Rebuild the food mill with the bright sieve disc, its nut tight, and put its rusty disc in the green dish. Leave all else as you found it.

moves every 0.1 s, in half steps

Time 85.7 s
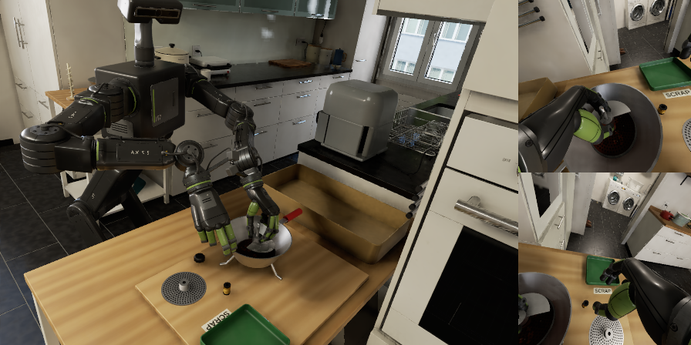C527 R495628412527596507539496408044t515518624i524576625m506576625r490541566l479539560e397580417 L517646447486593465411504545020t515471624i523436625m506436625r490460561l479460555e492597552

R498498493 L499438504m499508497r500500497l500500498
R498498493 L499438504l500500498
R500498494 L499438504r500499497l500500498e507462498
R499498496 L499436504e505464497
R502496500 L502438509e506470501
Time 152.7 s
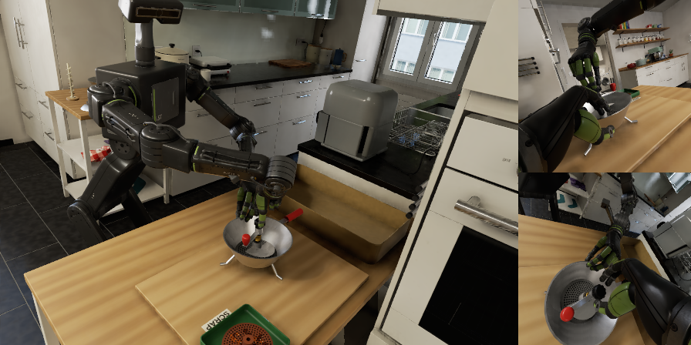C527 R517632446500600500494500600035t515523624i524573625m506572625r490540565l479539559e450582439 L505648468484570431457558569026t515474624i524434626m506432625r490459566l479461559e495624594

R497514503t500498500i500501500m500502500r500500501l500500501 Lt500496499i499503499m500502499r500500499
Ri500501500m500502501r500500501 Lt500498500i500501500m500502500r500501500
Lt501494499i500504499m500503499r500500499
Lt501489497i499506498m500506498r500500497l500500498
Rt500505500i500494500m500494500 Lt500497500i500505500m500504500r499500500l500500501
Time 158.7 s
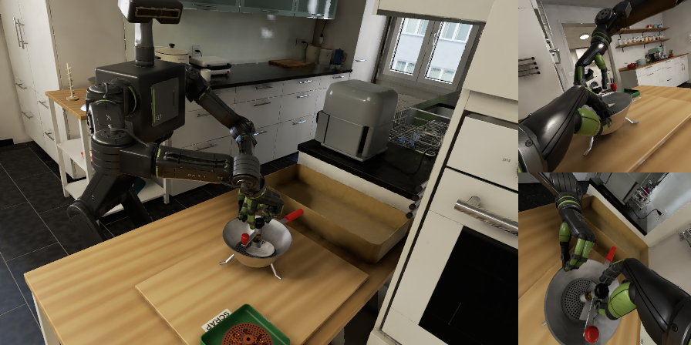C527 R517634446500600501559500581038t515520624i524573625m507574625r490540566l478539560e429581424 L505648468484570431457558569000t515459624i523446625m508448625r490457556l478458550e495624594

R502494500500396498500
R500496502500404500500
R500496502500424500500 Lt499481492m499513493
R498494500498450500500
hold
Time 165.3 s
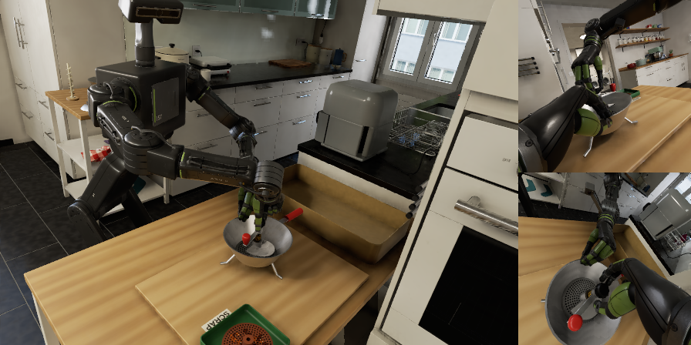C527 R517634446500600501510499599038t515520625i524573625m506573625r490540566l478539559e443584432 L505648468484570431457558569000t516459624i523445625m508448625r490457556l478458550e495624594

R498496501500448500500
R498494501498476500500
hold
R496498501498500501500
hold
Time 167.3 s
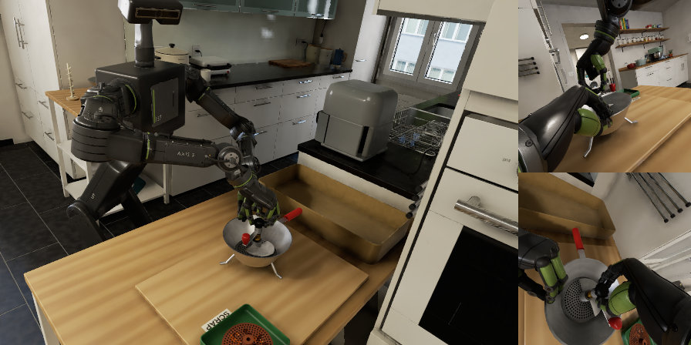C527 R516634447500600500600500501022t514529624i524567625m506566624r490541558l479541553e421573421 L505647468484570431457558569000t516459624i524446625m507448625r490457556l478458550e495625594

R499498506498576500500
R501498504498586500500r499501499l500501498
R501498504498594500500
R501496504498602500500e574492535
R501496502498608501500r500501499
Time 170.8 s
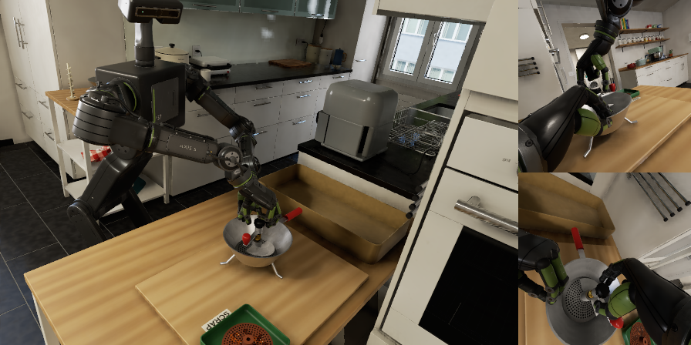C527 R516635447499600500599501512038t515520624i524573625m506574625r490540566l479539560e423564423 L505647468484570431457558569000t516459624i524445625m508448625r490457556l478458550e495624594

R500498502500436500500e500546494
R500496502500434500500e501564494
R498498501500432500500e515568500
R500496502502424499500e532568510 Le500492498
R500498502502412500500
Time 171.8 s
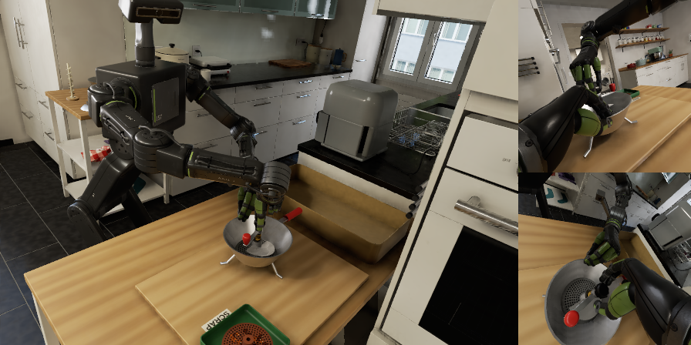C527 R517635446500600501499499600038t515520624i524573625m506574625r490540566l479539560e447584436 L505647468484570430457558569000t516459624i524445625m508448625r490457556l478458550e495624594

R498496501498478500500
hold
hold
R498496501
Rt500511500i500488500m500489500e507490504
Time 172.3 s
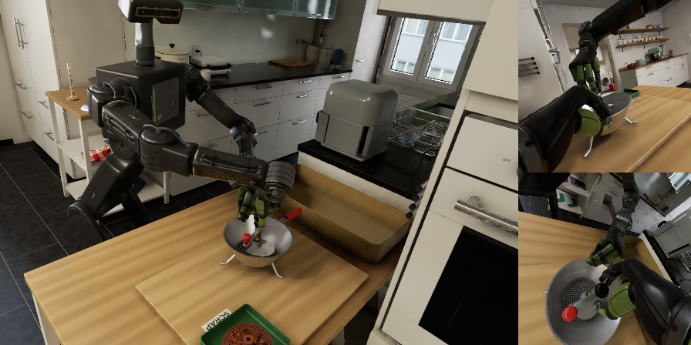C527 R517634446500600500494500600038t515520624i524573625m506574625r490540566l479539560e450584439 L505647468484570431457558569000t516459624i524445625m508448625r490457556l478458550e495624594

hold
R497496503498512500500t500511500i499491500m500488500
R497498503498534500500t501499500i499499499m500501499
R496500501498562500500t502508497i498496498m500499498r500500498l500501498
R496500501498590500500t503516494i498492497m500495496r500500497l501500497
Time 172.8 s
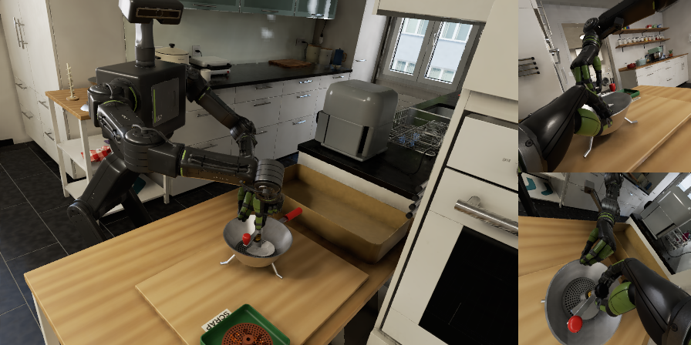C527 R517635446500600499526501596025t514528624i524567626m506568625r490540565l479539559e443583432 L505647468484570431457558569000t516459624i524445625m508448625r490457556l478458550e495624593

R495498503500600500500t503519494i498490497m500492497e409490444
R497498505500598498500t503519495i498487497m499490497r500500497l501500497
R497498505499592498500r500500497e436472469
R497498505499584498500t504519494l500500498
R499498506500576498500r500500497l500500498
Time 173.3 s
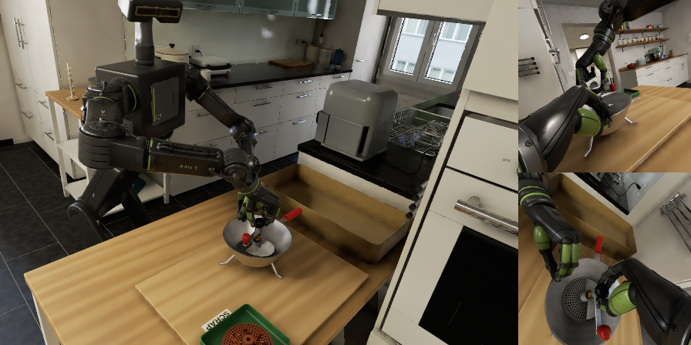C527 R516634446499600499589501545023t514528624i524566626m505566625r490540561l479539555e424577422 L505647468484570431457558569000t516459624i524445625m508448625r490457556l478458550e495624594

R499498504500572498500
R497498503498572500500r500501497l500501498e500464502
R497498505498572500500
R499498506498572500500 Lm497514492
R499498504498580500500i499488496r499501498l500501499
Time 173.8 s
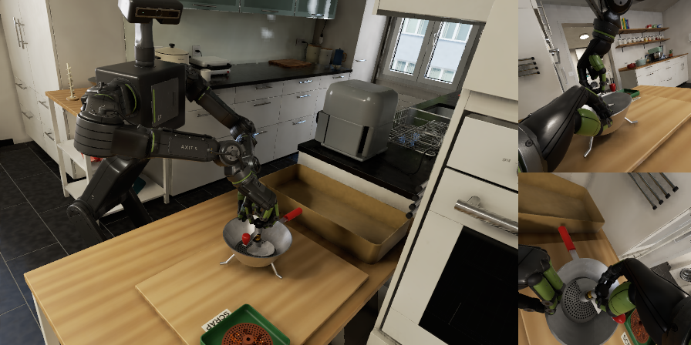C527 R516635447500600499598500480022t514529624i524566626m505566625r490541558l479540553e423570422 L505647468484570431457558569000t516459624i524445625m507448625r490457556l478458550e495624594

R499498504498590500500 L500498502
R499498504498598500500e566492531
R501496504498604500500r500502499l500501499
R501496502498608500500
R501496502498610500500e583502556
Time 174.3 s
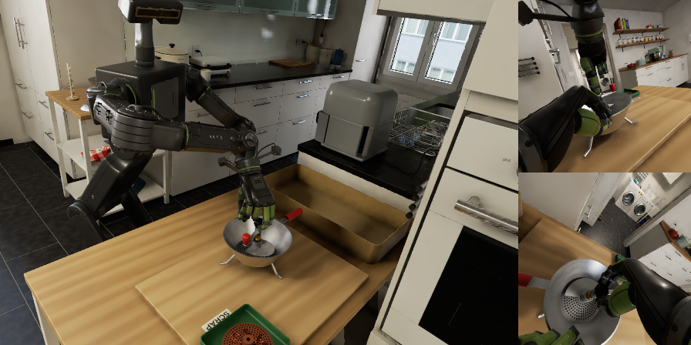C527 R517635447500600500543500410022t514528624i525566625m505565625r490543556l478542551e439570430 L505647468484570430457558569000t516459624i524445625m506448625r490457556l478458550e495624594

R500496502498612500500
R501496502498610500500
R499496504500610502500e569512569
R497496503500610502500e565492576
R499496504498596500500e554488571
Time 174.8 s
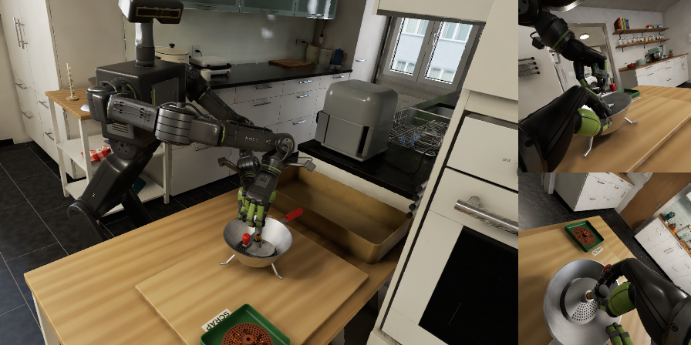C527 R517635447500600500446499416022t513528624i525565625m505565625r490543556l478542551e458571447 L505647468484570430457558569000t516459624i524445625m506448625r490457556l478458550e495624593

R499494504498574500500
R499494504500544500500
R497494503500520500500
hold
hold
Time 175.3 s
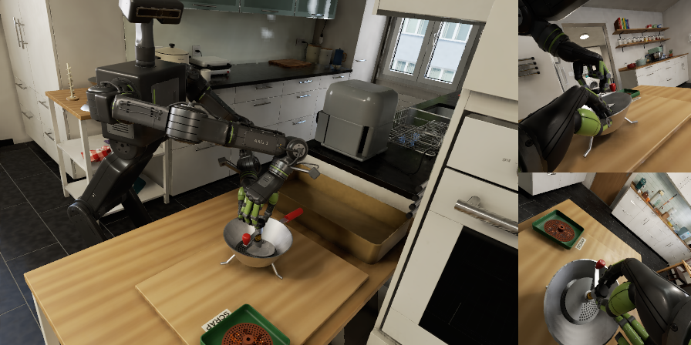C527 R517635447500600499425499434022t514528624i525566625m505565625r490543556l478542551e463572454 L505647468484570431457558569000t516459624i524445625m506448625r490457556l478458550e495624594

hold
hold
R499492504
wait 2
R498492501i498490497m500493497
R498490501t502509498i499495499m500497499
R498490501500496500500t500499500i500501500m500501500e499490504
R498492501500478500500t500498500i500502500m500502500
R497494503500454500500t500496500i500504500m500504500
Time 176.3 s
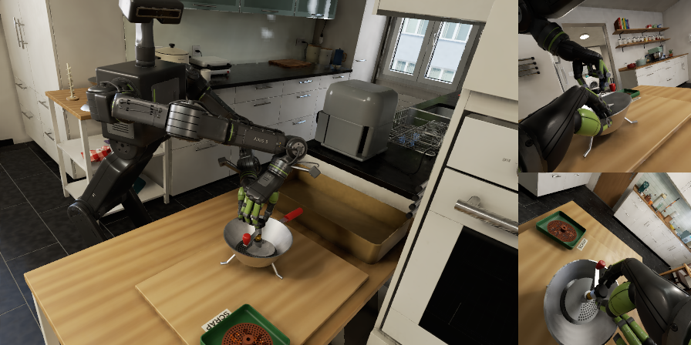C527 R517634447500600499430499429026t514526624i525568626m505567625r490543556l478542551e462570453 L505647468484570431457558569000t516459624i524445625m506448625r490457556l478458550e495624594

R496498501502426500500t501494500i500507500m500506500r500498502l500499502
R496500501502404500500i499506500m501506500r500499504l501498503e455466449
R496498501502392500500i499503500m501504500r500498507l501498505
R495498503502392500500m501501500l500499503
R495500503502392500500r500500504e432484442
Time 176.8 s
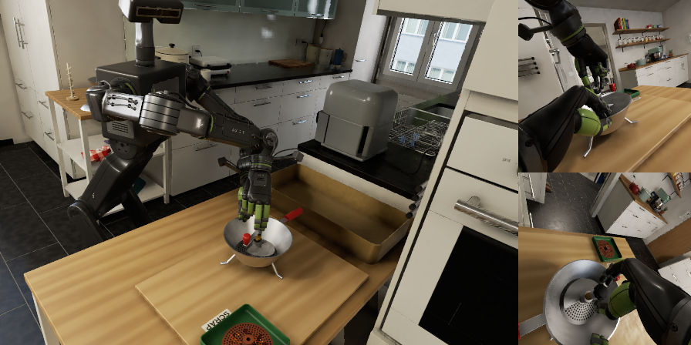C527 R517634447500600500509500400038t514521624i524574626m506574625r490541562l479540556e449563439 L505647468484570430457558569000t516459624i524445625m506448625r490457556l478458550e495624593

R497500503502392500500r500500502l500500502
R497498503502392500500r500500502
R497498503502394500500e423504452
R498498501502402500500r500500502l500500502
R500498502502410500500r500499501
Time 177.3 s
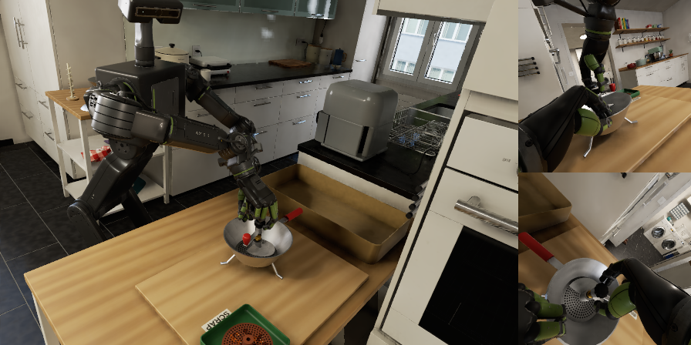C527 R516634447499600500588500452038t514520624i524574626m507573625r490541565l478540558e429562426 L505647468484570431457558569000t516459624i524445625m506448625r490457556l478458550e495624594

R500498502502418500500r500499501 Lt501483493i499505497m499514492
R500498502502428500500l501500501e478504490
R498498501502434500500
R500496500500436498500 Li499505498m502511494
R500498500500436498500e498550491
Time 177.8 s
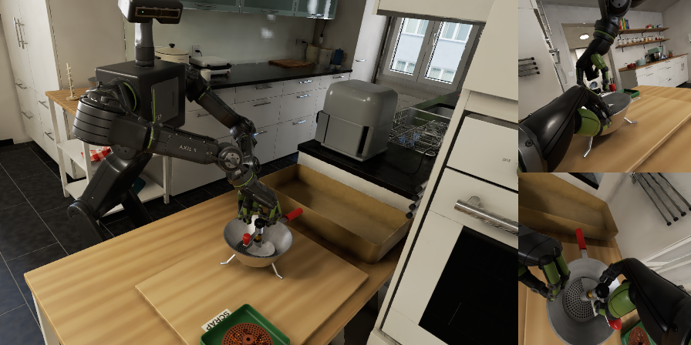C527 R516634447500600500598501518038t514520624i524574626m507573625r490540566l479539559e423565422 L505647468484570430457558569000t515459624i524445624m504448625r490457556l478458550e495624594

R500498502500434500500e503562495
R498498501500432500500e518566501 Lt500483493m497515491
R499496504500424500500e534570513 Le502496499
R500496502502414500500
R499500504502402500500
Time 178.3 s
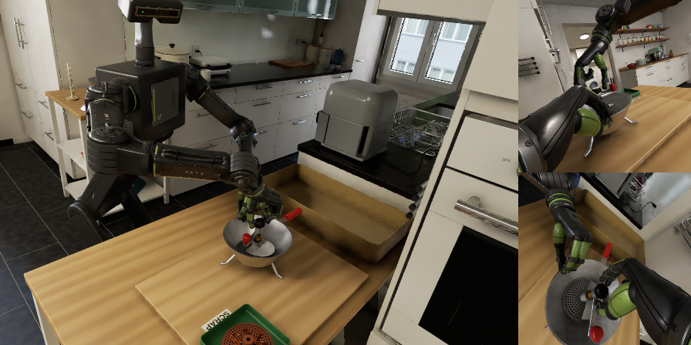C527 R516634446499600500566501575038t514520624i524574626m507573625r490540566l479539559e429581424 L505648468484570431457558569000t517459624i524445624m508448625r490457556l478458550e495624594

R501494502500394498500
R500494502500402500500
R500496502500424500500
R498496501500452500500
R496496501498478500500
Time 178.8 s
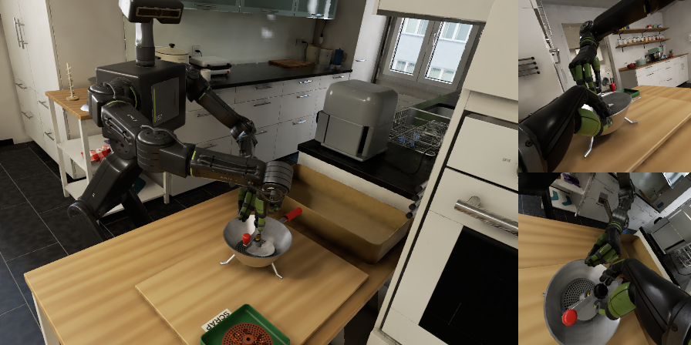C527 R517634447500600501497499600038t514520624i524574626m507573625r490540566l479539559e449584438 L505648468484570431457558569000t517459624i524445624m508448625r490457556l478458550e495624594

hold
hold
hold
hold
hold
R500500502
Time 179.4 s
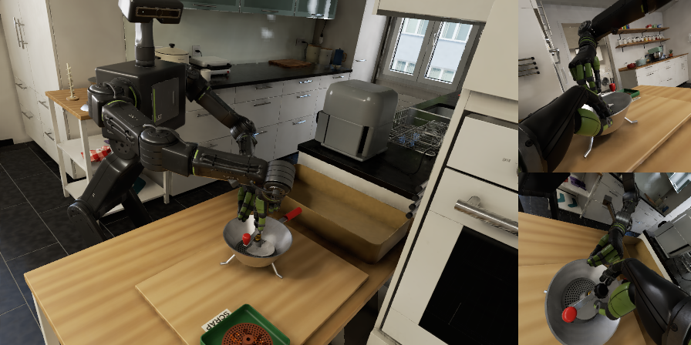C527 R517634446500600500494500600038t514520624i524574626m507573625r490540566l479539559e450583438 L505648468484570431457558569000t517459624i524445624m508448625r490457556l478458550e495624594

hold
hold
hold
R497498505t501511501i500487500m500488500
R497498505500504502500 Lt498482493i500504499
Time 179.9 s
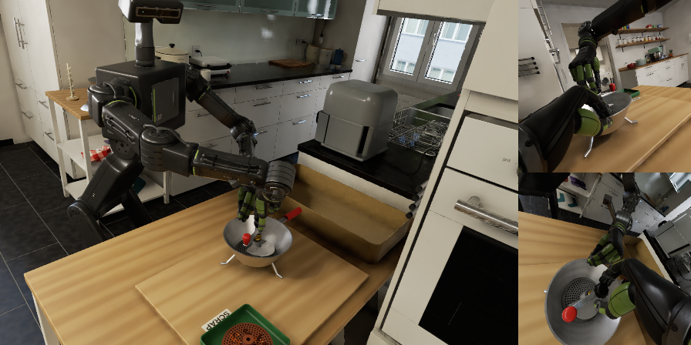C527 R517635446500600500494500600029t515525625i524568626m507568626r490540566l479539559e450584439 L505648468484570431457558569000t517459624i524445624m508448625r490457556l478458550e495624594

R497498505500522502500t500511500i500493499m500489500
R497498503498546500500t500502499i499496499m500499499e455498460
R496500501499576498500t502511496i499494497m499496497r500501498l500500498
R495500503498598500500t503519494i498490497m499493496r500500497
R495498503500602500500t504521493i498489496m499491496l501500497
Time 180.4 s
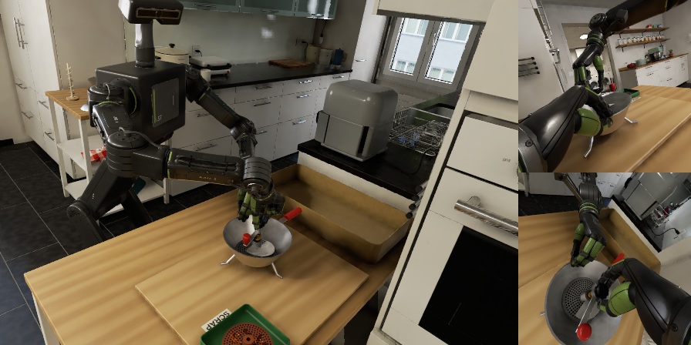C527 R517635447499600499553501585023t514528624i524566625m506566625r490540564l479540558e435583427 L505648468484570431457558569000t516460624i524445625m508449625r490457556l478458550e496624594

R497498505500596498500t504521493i498487496m500490496r500500497e427474463
R499498506499586498500i498487497r500500497l501500498
R499498506499578498500l500500498
R497498505499572498500r500500497l500500498
R497498505500570500500e492470498
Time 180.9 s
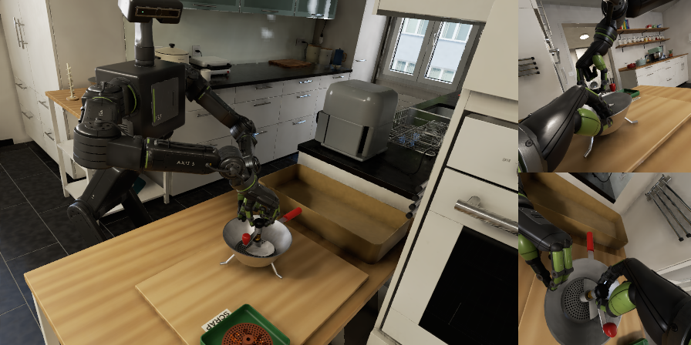C527 R517635447500600500596500527022t513528624i524565626m506565625r490540560l479540554e421577421 L505648468484570431457558569000t516460624i524446625m508449625r490457556l478458550e495624594

R499498506500572500500t505521494r500501497l500501498
R499498506498572500500
R499498506498574500500e526484511
R499498506498582501500t506521494r499501498l500501498
R499498506498592501500
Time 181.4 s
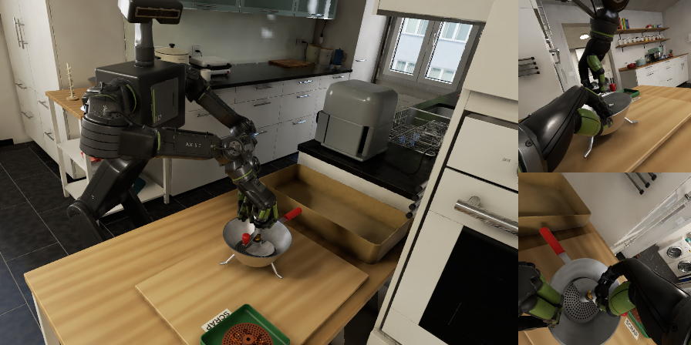C527 R516635447499600501591501458022t514528624i524565626m506565625r490541557l479541552e425571423 L505647468484570431457558569000t516460624i524446625m508449625r490457556l478458550e496624594

R500498506496600499500
R501496504496606499500e580496543
R501496504498610500500i498487496r500502499
R501496504498610501500
R501496504496610501500e584516567
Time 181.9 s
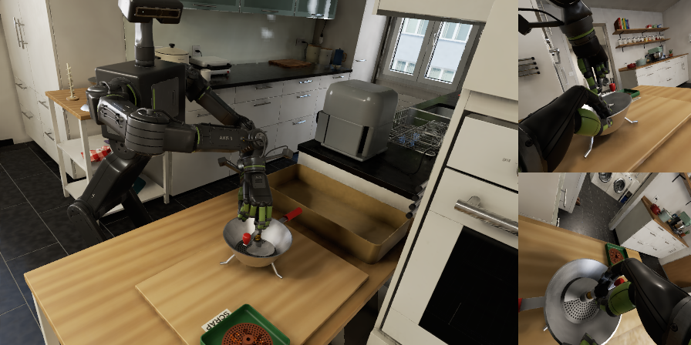C527 R517635447500600501515501401022t514527624i524565626m506565625r490543556l478541551e445572434 L505647468484570430457558569000t516460624i524446625m508449625r490457556l478458550e495624594

R501496504496610501500e577506571
R501496504498610501500e571484578
R501496504498608500500e566480581
R501494504496588499500e549488568
R501494504498564500500
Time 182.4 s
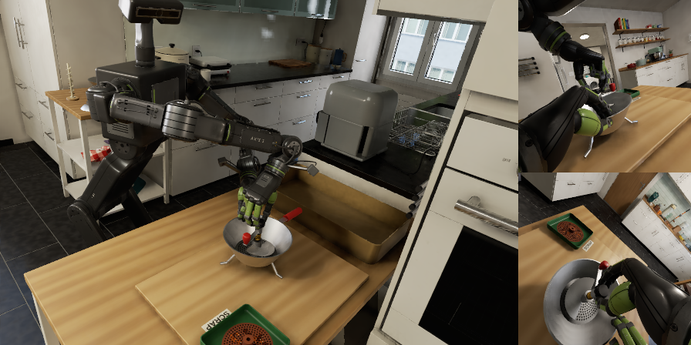C527 R517635448500600500432500427022t514528624i524565626m506565625r490543556l478541551e461570452 L505647468484570430457558569000t516460624i524446625m508449625r490457556l478458550e495624593

R501494502500534500500
R500494502500512500500
hold
hold
Rt503511497i499493498m500495498
R500492502498496500500t500499500i500499500m500499500
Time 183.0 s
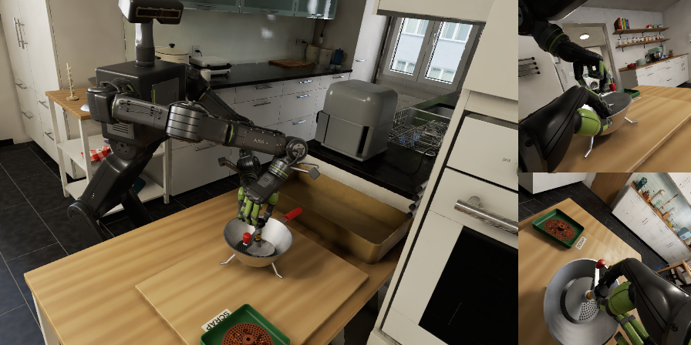C527 R517635448500600500425500434023t514528624i524566626m506566625r490543556l478541551e463572454 L505647468484570430457558569000t516460624i524446625m508449625r490457556l478458550e496624594

R500494502500478500500t500498500i500502500m500502500
R500496502500454500500t500496500i500504500m500504500e484476482 Lt499482492i499503499
R498496501500424500500t500493500i500509499m500508499r500499502l500499501
R496498501500404500500t500494500i499508499m500508499r500497503l501497503
R496500501502394500500t501497500i500504499r500499505l500498505e446472443
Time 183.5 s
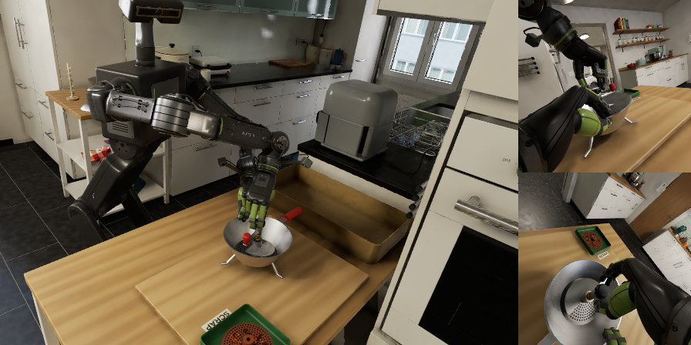C527 R517635447500600499478500402039t514520624i524575625m506574625r490541558l479539553e456565446 L505648468484570430457558569000t517459624i524445625m508449625r490457556l478458550e495624593

R495498503502392500500i500499500m500501500r500499503l500499503
R495498503502392500500i500498500m500498501r500501505l500500502e434478444
R497498503502392500500r500499505l500501503
R497498503501392502500r500499505
R497498503502394500500l500501503e422506449
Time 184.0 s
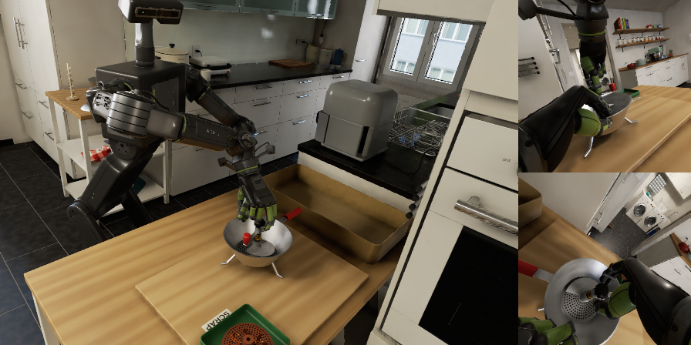C527 R517635447499600500571500430038t515520624i524573625m506573626r490540565l478540558e437561431 L505648468484570431457558569000t516459624i524445625m508449625r490457556l478458550e495624593

R498498501502402500500
R498498501502410500500l501500501
R500498502502418500500e463506482
R500498502502428499500l501499500
R500496502502434499500l500499501
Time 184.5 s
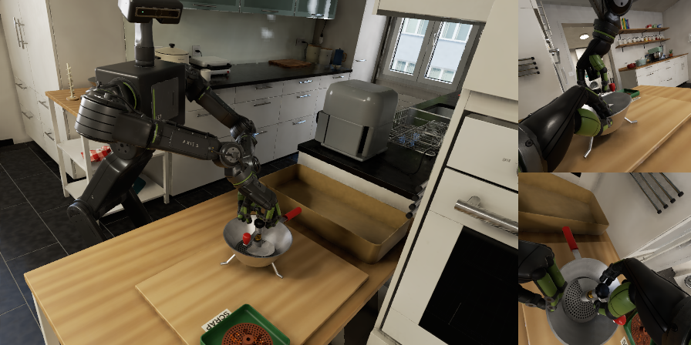C527 R516635447500600500600500500038t515520624i524573625m506573626r490540566l479540559e424563423 L505648468484570431457558569000t517460624i524445625m508449625r490457556l478458550e495624594

R500498500500436500500e494530492
R502496500500436500500e498554491
R500498502500434500500e501564494
R498498501500432500500e516566500
R499498504500422500500e532570512 Le502494499
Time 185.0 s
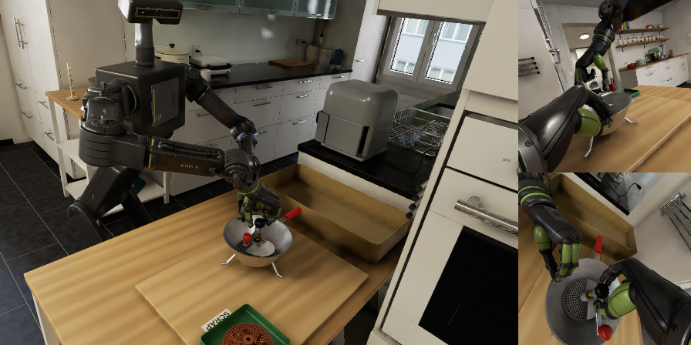C527 R517634447499600499582501557038t515520624i524573625m506573626r490540566l478539560e424576422 L505647468484570431457558569000t516460624i524445625m508449625r490457556l478458550e496624594

R500496502502412499500
R500500502502402500500
R501494502500396500500
R499496504500404500500
R500494502500422500500
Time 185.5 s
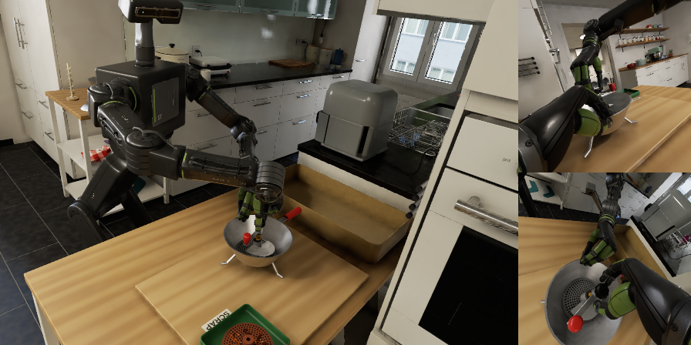C527 R517635447500600501509499600038t515520624i524573625m506573626r490540566l478539560e444584433 L505648468484570431457558569000t517460624i524445625m508449625r490457556l478458550e496623594

R498494500498452500500
R498494501498480500500
hold
hold
hold
Rt500511500i500488500m500488500
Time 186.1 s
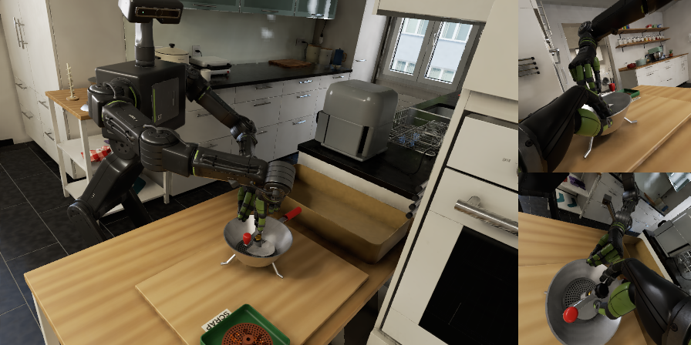C527 R517635446500600500494500600038t515520624i524573625m506573626r490540566l478539560e450584439 L505648468484570431457558569000t516460624i524445625m508449625r490457556l478458550e496624594

R499498504498502500500
R499498504498522500500t500511500i500489500m500492500
R496500501498546500500t500502499i499499499m500499498
R496500501498576500500t501510497i498496498m500496497r500501498l501500498e426498442
R496500501498596500500t503518494i498492497m499491496r500500497
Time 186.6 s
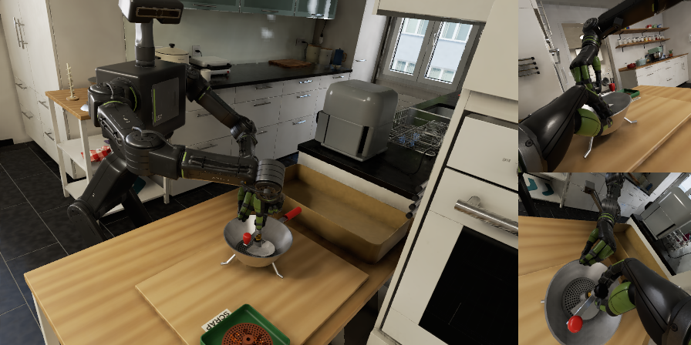C527 R517635447500600499526501597025t514527624i524567626m507567625r490540566l479539560e441584431 L505648468484570430457558569000t516460624i524445625m508449625r490457556l478458550e496624593

R495500503500602498500t503519494i499490497m499490496l501500497
R497498505500598498500t504520494i499488497m499488496r500500497l501500497e423480462
R497498505500588498500r500500497
R497500505500578498500r500500497l501500498e463468484 Le500498498
R497500505499574498500m500490496r500500497l500500498
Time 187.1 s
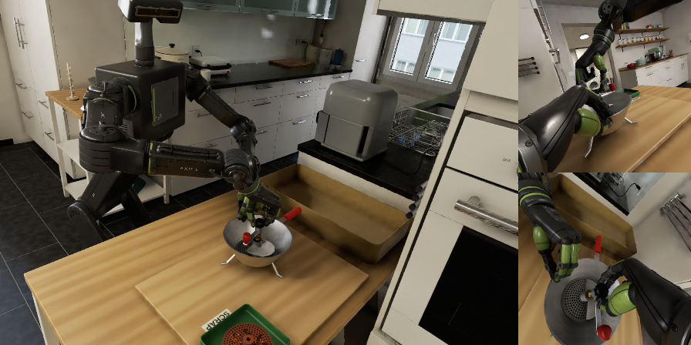C527 R517635447500600500589501545022t514528624i524566625m506565625r490540561l479539555e423578421 L505648468484570431457558569000t516460624i524445625m508449625r490457556l478458550e496623594

R497498505498572500500
R497500505500572500500r500501497l500500498e500478500
R497500505500570500500 Le494506499
R499500506498574500500l500501498e524484510
R499498506498584500500
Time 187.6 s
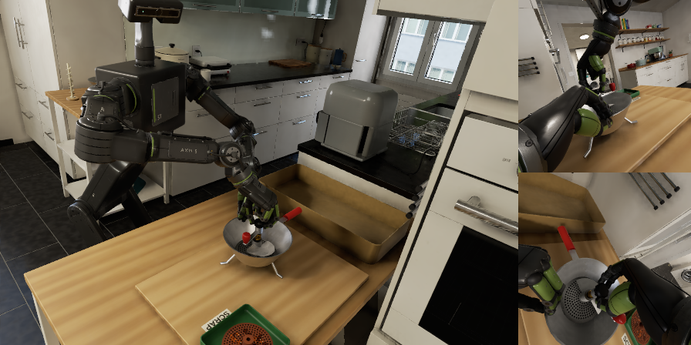C527 R517635447499600500598500481022t514528624i524566625m506565625r491541558l479539553e423573422 L505648468484570430457558569000t516460624i524446625m508449625r490457556l478458550e495625594

R499498504498592500500r499501499
R501498504498600500500
R501498504496606499500l500501499e580496543
R501498504496610499500r500501499
R501496502496610499500
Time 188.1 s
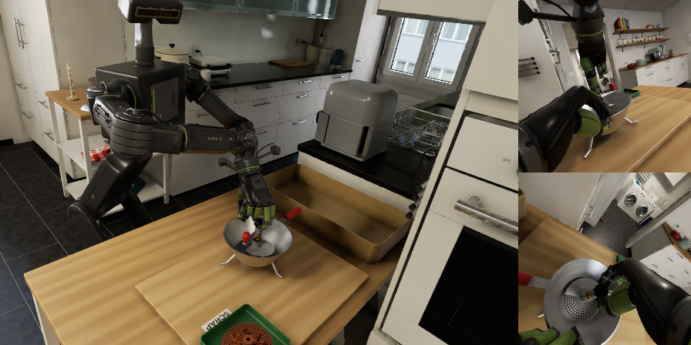C527 R517635447500600500544500410022t514528624i524566625m506565625r490542557l478541551e441572431 L505647468484570431457558569000t516460624i524446625m508449625r490457556l478458550e495625594

R501496502498612500500e579512563
R500498502498610500500e575506569
R500498502496610499500e572486576
R500498502496608501500t506521494m500491497r500501499l500501500e566476583
R501496502498588500500e549486568
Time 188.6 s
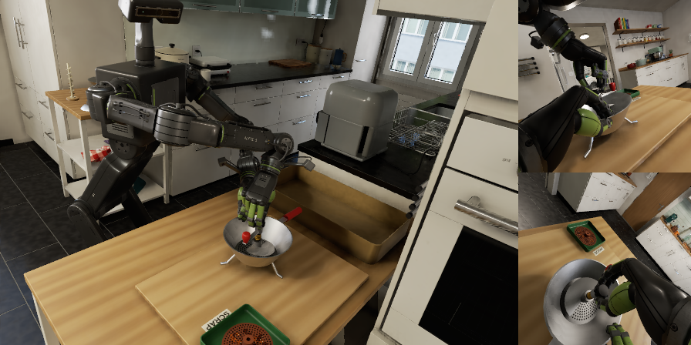C527 R517635448499600500448500414022t514528624i524566625m506565625r490542556l478541551e459571449 L505648468484570431457558569000t516460624i524446625m508449625r490457556l478458550e495624593

R501494502498564500500
R500496502498534500500
hold
Ri498488496m499490496
hold
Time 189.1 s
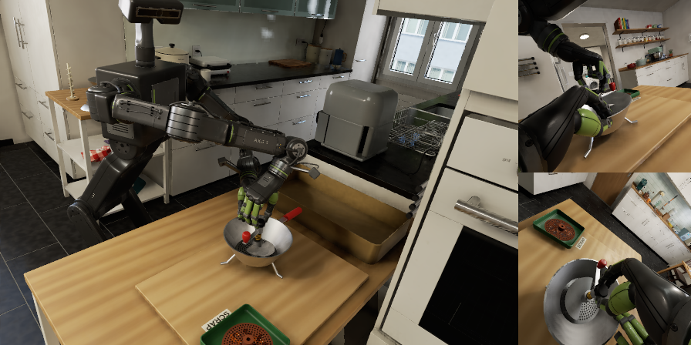C527 R517635448499600500425499433022t515528624i524566626m506566626r490543556l478542551e463572454 L505647468484570431457558569000t516460624i524446625m508449625r490457556l478458550e495625594

R500496500t504515495i498491497m500492497 Lt500481493m497513493
R500494500t501505499i499497499m501497499
R500494500500498500500t500499500i500501500m501501500
R498496501500480498500t500497500i500503500m500503500 Lt501482493m500512494
R498498501500456498500t500495500i500505500m500505500
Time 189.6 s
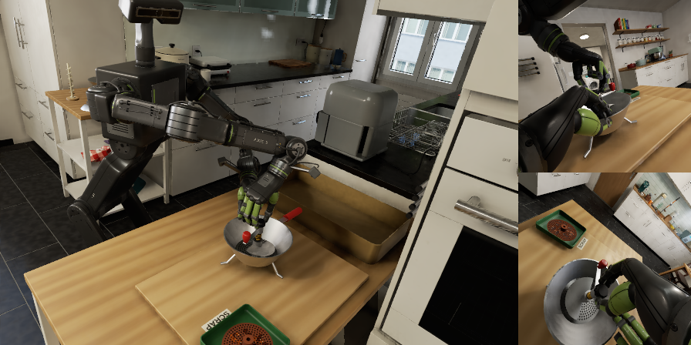C527 R517635448500600500430500429026t515526624i524568626m507567626r490543556l478542551e462571453 L505647468484570430457558569000t516459624i524445625m506448625r490457556l478458550e495625594

R498498500500428500500t500493500i500507500m500508499r500498504l501498503e471468466
R498498500500406500500t500495500i500505500m500507499r500499503l500499503 Lt499482493m496515491
R496498501502394500500i500502500m500504499r500498507l500499504
R495498503501394502500m499500500r500499504l500499502
R495498503500396500500i500499500m500498500l501498504e436480445 Li499504498m499513492
